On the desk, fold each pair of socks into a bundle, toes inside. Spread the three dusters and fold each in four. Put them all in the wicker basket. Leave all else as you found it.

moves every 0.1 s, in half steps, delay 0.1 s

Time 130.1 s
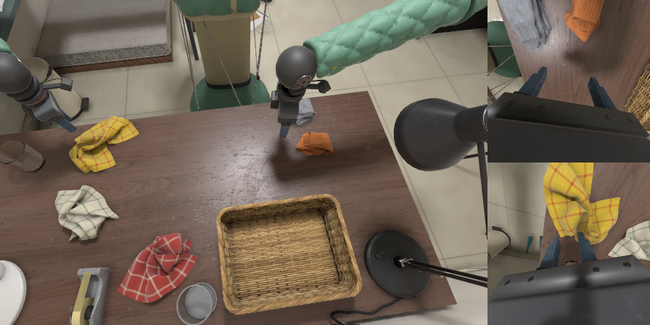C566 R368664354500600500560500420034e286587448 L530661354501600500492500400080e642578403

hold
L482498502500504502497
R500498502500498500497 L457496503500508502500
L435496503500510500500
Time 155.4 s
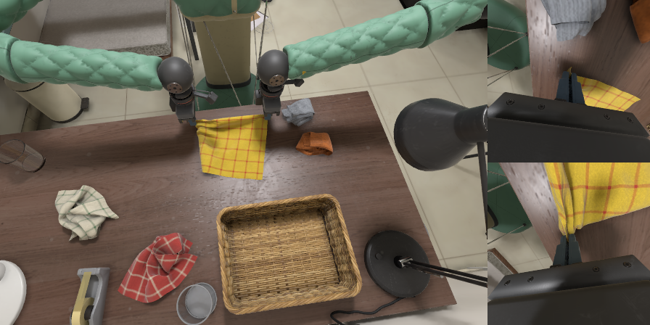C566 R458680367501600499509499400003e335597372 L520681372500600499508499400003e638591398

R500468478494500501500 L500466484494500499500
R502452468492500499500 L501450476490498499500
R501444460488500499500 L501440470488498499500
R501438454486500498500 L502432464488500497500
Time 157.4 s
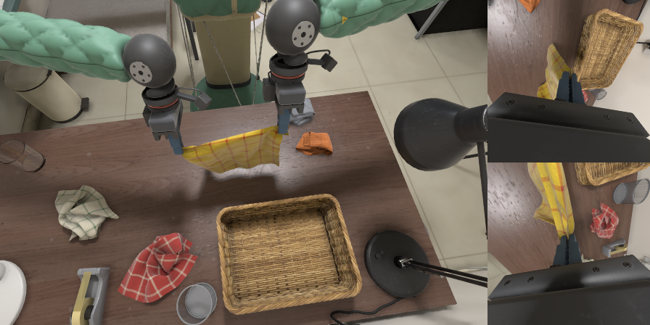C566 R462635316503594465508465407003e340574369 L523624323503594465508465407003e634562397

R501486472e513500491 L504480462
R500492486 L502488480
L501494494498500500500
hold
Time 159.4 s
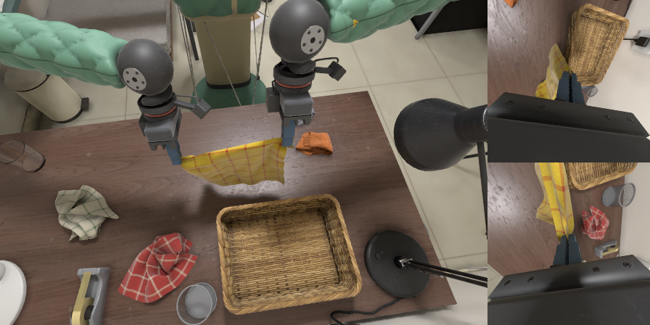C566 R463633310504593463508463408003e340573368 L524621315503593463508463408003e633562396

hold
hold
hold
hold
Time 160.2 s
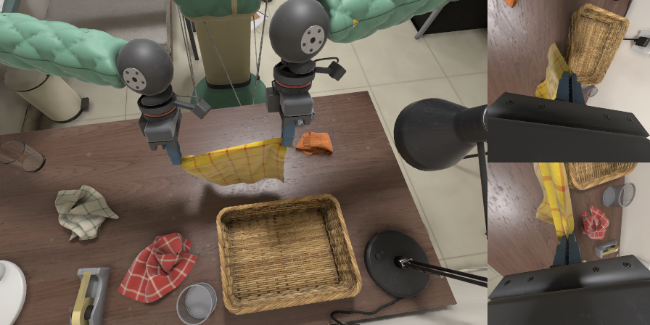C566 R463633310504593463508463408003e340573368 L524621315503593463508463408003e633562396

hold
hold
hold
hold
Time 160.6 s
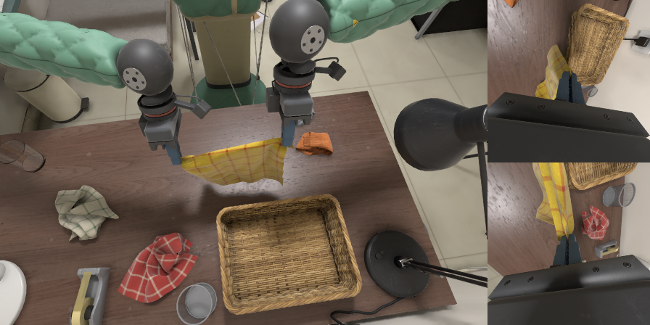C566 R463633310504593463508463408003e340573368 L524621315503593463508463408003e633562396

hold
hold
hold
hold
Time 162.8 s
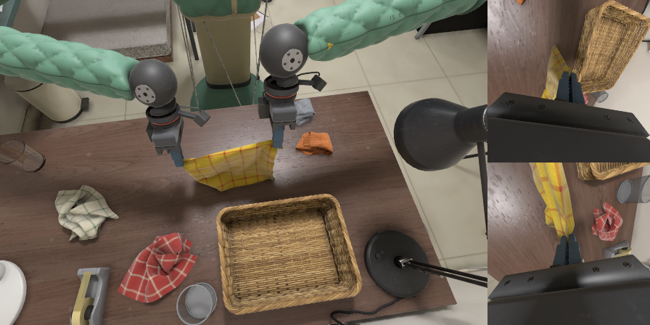C566 R460650317504593463508462408003e337582370 L521639325503593463508462408003e634570395

R502530536506500503500 L503532549506500499500e506512503
R502528534506500501500e507510495 L503532549506500501500
R502528536506500501500 L503534549506500501500
R502526536506500501500 L503534549506500501500
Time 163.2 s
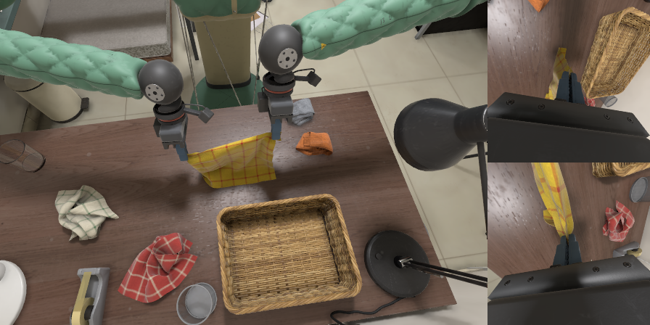C566 R461656324504594466508465407003e337584370 L521646334503594466508466406003e636572397

R500528536506502501500 L503534549506500501500
R498528536506502501500 L499534548506500501500
R498528538508500501500 L497534548508500499500
R496528538510500501500 L497536548510500499500
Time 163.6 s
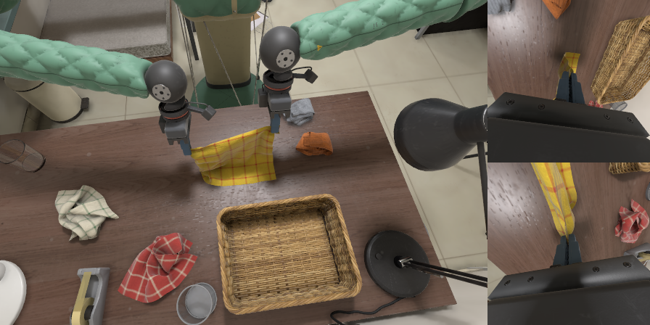C566 R461662331503595470508470405003e337587370 L521653344502595470508470405003e637577398

R496528538510500501500 L497536548510500501500e500518498
R496528540510500503500 L497536548510500501500
R496528540510500503500 L497536548510500501500
R496526538510500501500 L497536546512500501500
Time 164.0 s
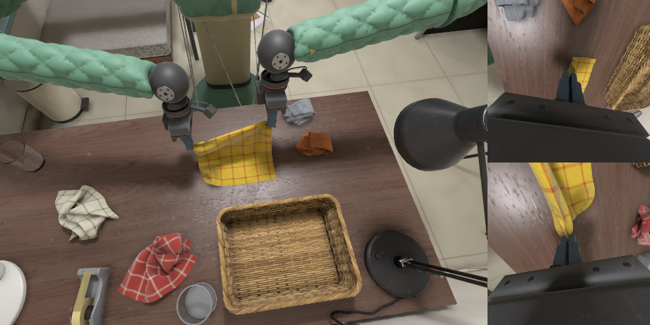C566 R460668338502597476509476403003e337591370 L520660353502597476508476403003e638580398

R496526538510500501500 L497536546512500501500
R496526540512500501500e502512498 L497538546512500499500
R496526540514500502500 L497540546514500500500
R496524540516500502500 L497538544514500502500
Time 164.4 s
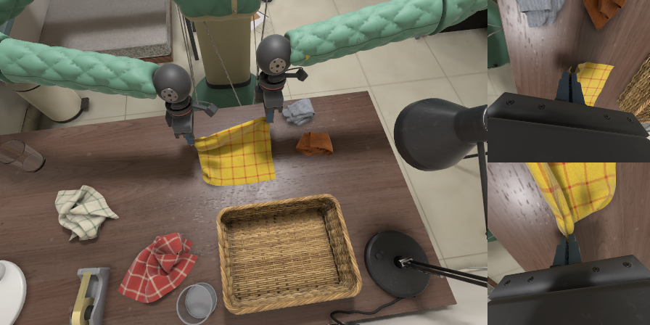C566 R460673346502599484509484402003e337593370 L520669362502599485508484402003e638585397

R496526540516500502500 L497538544514500502500
R496522538514502502500 L497536542514500502500
R496520536514502502500 L498532538514500502500e494518495
R497516530512500501500 L498526532512500501500
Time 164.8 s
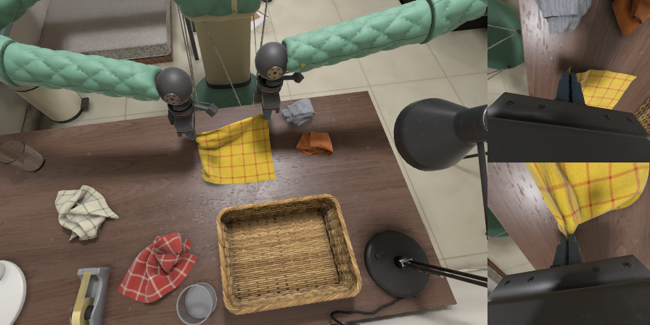C566 R459679353501600494508494401003e337596371 L519677370500600495509495401003e638590397

R497512524508500501500 L499518524508500501500
R498506514506500501500 L498510516
R499502508 L499502506502500498500
hold
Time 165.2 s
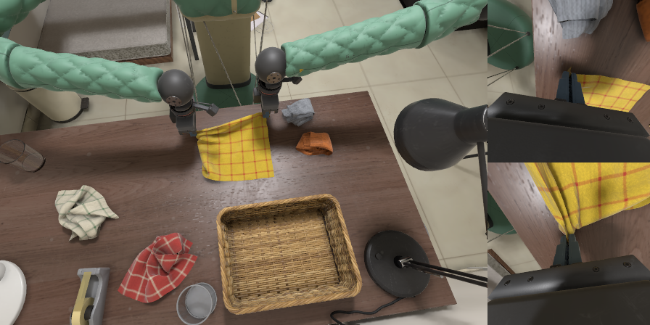C566 R459681357500600500509500400003e337598371 L518681374500600499509499400003e637591397

hold
hold
R500506498 L502502504
R501516492 L501508506
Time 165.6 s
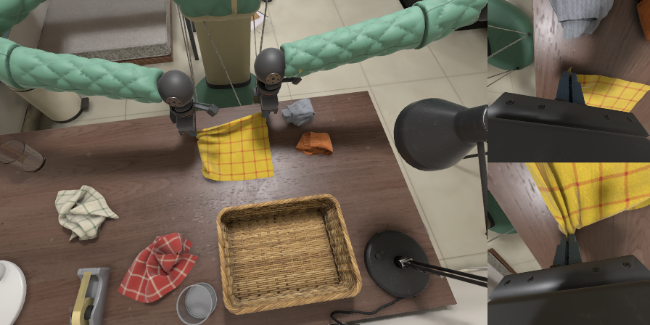C566 R459682357500600500509500400003e337598371 L519681374500600500509500400003e637591397

R501524490 L501512508
R501524490500500500510 L499512508
R501516494500500500508 L499508508
R498508498498500502521 L501504508500500500500
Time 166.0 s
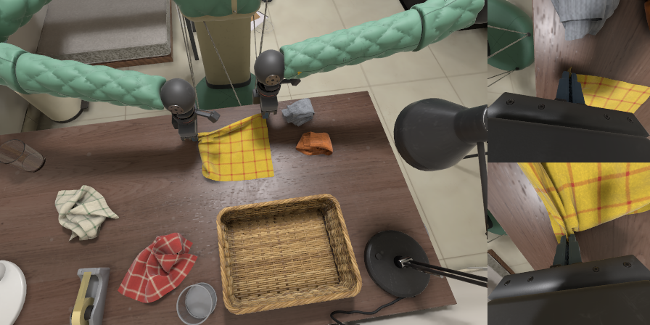C566 R459686354501600501509500400013e338601370 L518684375500600500509500400003e637593397

hold
R500500504500500500526 L500500504
R499500506
R499502506500500500519 L500500502
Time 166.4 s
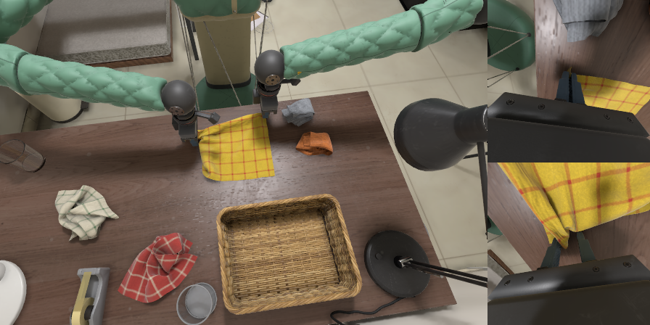C566 R459687355500600500509500400037e338601370 L519684376500600500509500400003e637594397

R499500506e507496495
R499498506500500500513e504498496 L500500504
R501498506
R501498506500500500507
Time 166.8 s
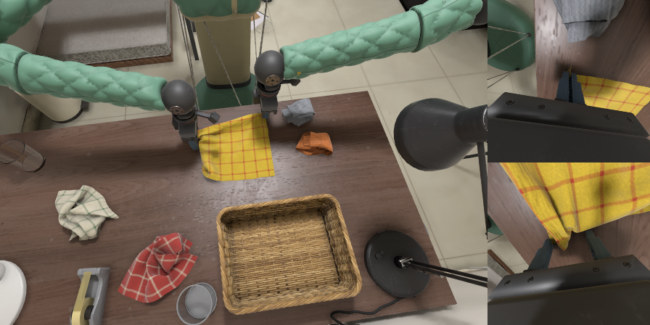C566 R459688356500600500509500400064e338601370 L519684376500600500509500400003e637594397

R499494506 L500498504
R497488506
R497474506 L500498504
R499462508500500500503 L500498504
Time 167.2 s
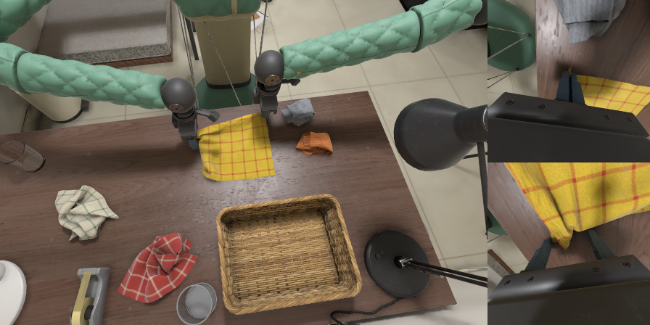C566 R459685356500600500509500400071e337600370 L519685376500600500509500400003e637594397

R497456508500498500500 L500498504
R495456508500494500496 L500498504
R493462509500486500500
R488466513500478500492
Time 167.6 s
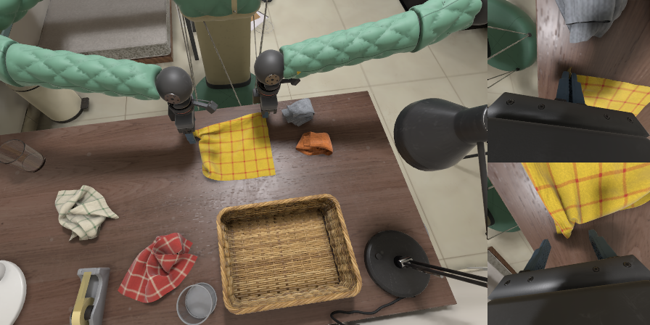C566 R458677358500600500514500401070e335596372 L519685377500600500509500400003e637594397

R484468516500474500500e487478509
R482472520500474500496e485478510
R479476522500476500500
R478478520500478500500
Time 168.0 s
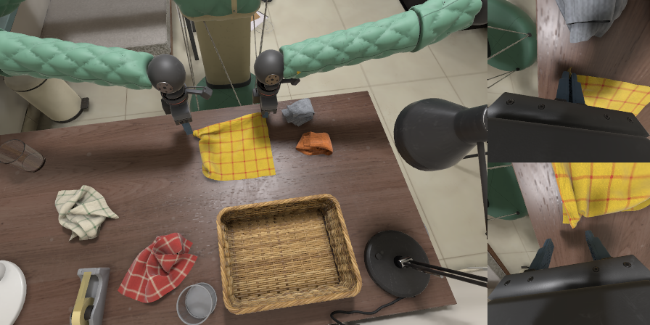C566 R454671362500600500532500405062e331591374 L519685377500600500509500400003e637594397

R480480518500480500500
R486486515500486500500
R493492509500492500500
R498496504500496500497
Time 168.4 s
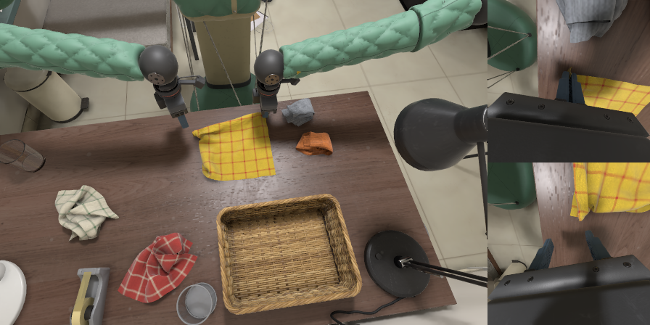C566 R451669364500600500542500409062e328589377 L518685377500600500509500400003e637594397

R500496502500500500497
R500496502500500500497
L500498502
hold
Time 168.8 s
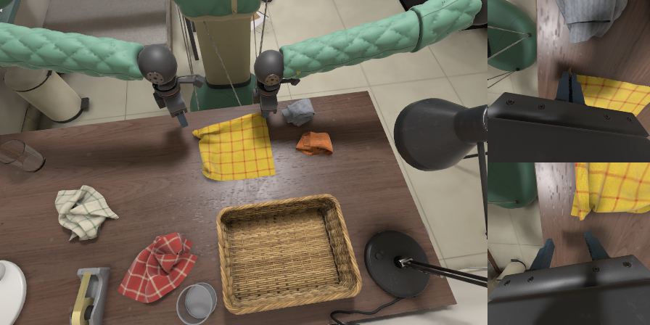C566 R451669364501600500543500410059e328589378 L518685377500600500509500400003e637594397

R502498502
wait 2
R508502505500508500494
R517508508500516500482
R525514511500520502500
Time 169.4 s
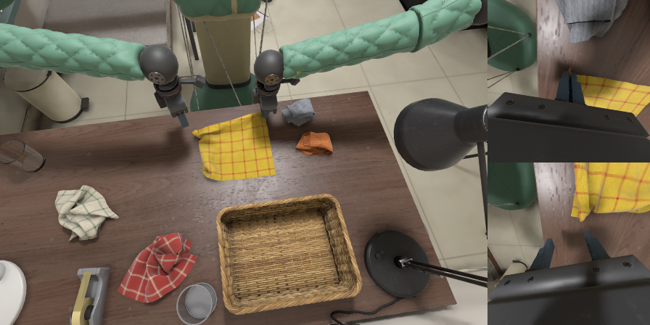C566 R452670365501600500537500407058e329591376 L518685377500600500509500400003e637594397

R527520513500524502470
R527528513500530500500
R523532511500532500492
R517536506500526500500e524528485
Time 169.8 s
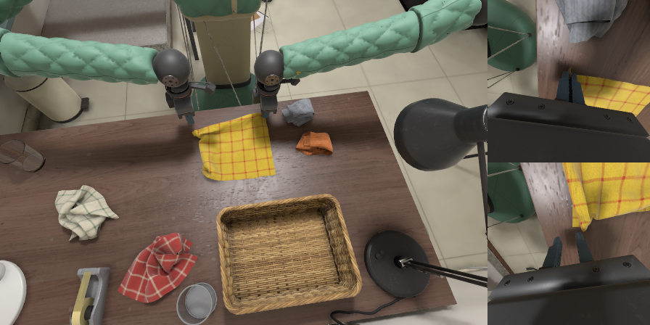C566 R458676367500600500518500402020e335596372 L518685377500600500509500400003e637594397

R514540504498520500500e517526488
R508542501e511526493 L500498502
R504542500e511526495
R500534498500500500500e506518497
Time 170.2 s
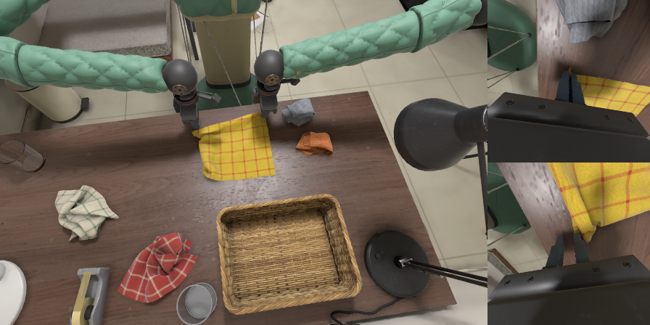C566 R460685367500600500509500400020e338600370 L518685377500600500509500400003e637594397

R500524496e508516497
R500512498
hold
hold
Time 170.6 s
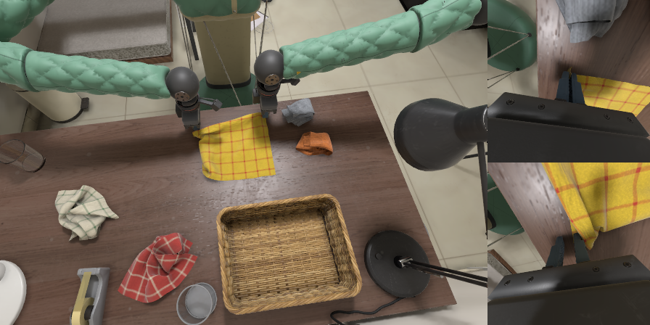C566 R460688366500600500509500400020e338602370 L518685377500600500509500400003e637594397

hold
R499500508
R496500514
R496500520
R494500521
